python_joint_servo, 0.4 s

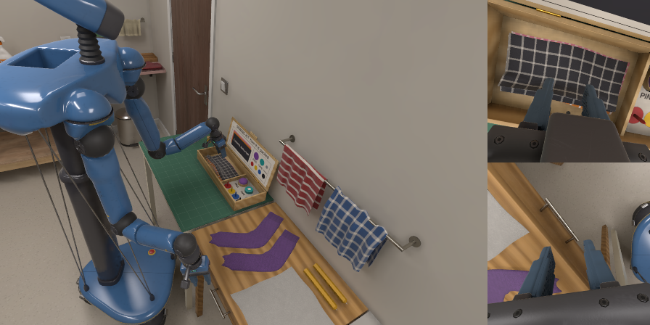R joints 33 3 112 8 -102 -120, 439 -410 92, 26 0 -97, -97 1 -26, 40. L joints 21 7 110 -2 -100 10, 497 385 118, 27 15 -95, 52 -86 1, 41. Torso joints 706. Base. Camera 468 -1004 1108, 9 79 -60, 99 -4 10
right.servo_j([0.573, 0.047, 1.952, 0.145, -1.775, -2.091])
right.gripper.move(0.040)
left.servo_j([0.365, 0.128, 1.928, -0.042, -1.742, 0.168])
left.gripper.move(0.041)
torso.move(0.706)
base.move(0.000, 0.000, 0.000)

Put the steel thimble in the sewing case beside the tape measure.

right.servo_j([0.573, 0.047, 1.952, 0.144, -1.774, -2.090])
left.servo_j([0.637, 0.110, 1.945, 0.100, -1.736, -0.243])
left.gripper.move(0.038)
